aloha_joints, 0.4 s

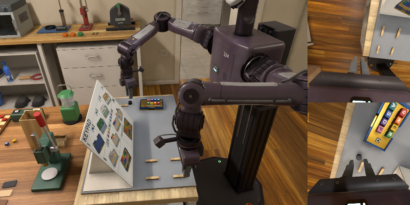R joints 107 51 -121 90 -72 11 114, 515 -321 70, 0 0 -100, -23 97 0, 31. L joints 141 63 -139 103 -84 20 -69, 450 385 190, 0 0 -100, -18 -98 0, 10. Torso joints 685. Base. Camera 668 855 800, -20 -81 -56, -96 26 -3
[2.462, 1.103, -2.420, 1.795, -1.468, 0.342, -1.199, 0.09, 1.869, 0.896, -2.111, 1.571, -1.262, 0.187, 1.991, 0.28, 0.685, 0.000, 0.000, 0.000]

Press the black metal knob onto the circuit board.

[2.461, 1.102, -2.420, 1.795, -1.467, 0.342, -1.199, 0.09, 1.807, 0.885, -2.115, 1.550, -1.210, 0.159, 1.990, 0.28, 0.685, 0.000, 0.000, 0.000]
